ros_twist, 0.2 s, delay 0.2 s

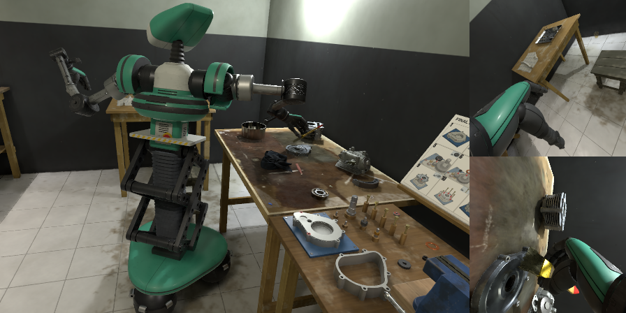R 433 -560 83, -25 -70 -67, 94 -35 1, 37, tips 15 20 124, 21 71 125, 4 72 125, -12 66 122, -28 67 109. L 242 677 227, 0 0 -100, -100 0 0, 96, tips 15 12 123, 21 -106 124, 4 -106 125, -13 -107 122, -28 -104 102. Base. Camera -1135 -585 581, 89 22 -39, 27 -96 6

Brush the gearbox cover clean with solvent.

right_twist: {linear: {x: -0.042, y: -0.108, z: -0.045}, angular: {x: 0.00, y: 0.00, z: 0.00}}
right_gripper: {position: 0.022}
right_thumb: {thumb_x: 0.000, thumb_y: 0.000, thumb_z: 0.000}
right_index: {index_x: 0.000, index_y: 0.000, index_z: 0.000}
right_middle: {middle_x: 0.000, middle_y: 0.000, middle_z: 0.000}
right_ring: {ring_x: 0.000, ring_y: 0.000, ring_z: 0.000}
right_little: {little_x: 0.000, little_y: 0.000, little_z: 0.000}
left_twist: {linear: {x: 0.000, y: 0.000, z: 0.000}, angular: {x: 0.00, y: 0.00, z: 0.00}}
left_gripper: {position: 0.096}
left_thumb: {thumb_x: 0.000, thumb_y: 0.000, thumb_z: 0.000}
left_index: {index_x: 0.000, index_y: 0.000, index_z: 0.000}
left_middle: {middle_x: 0.000, middle_y: 0.000, middle_z: 0.000}
left_ring: {ring_x: 0.000, ring_y: 0.000, ring_z: 0.000}
left_little: {little_x: 0.000, little_y: 0.000, little_z: 0.000}
cmd_vel: {linear: {x: 0.000, y: 0.000}, angular: {z: 0.00}}
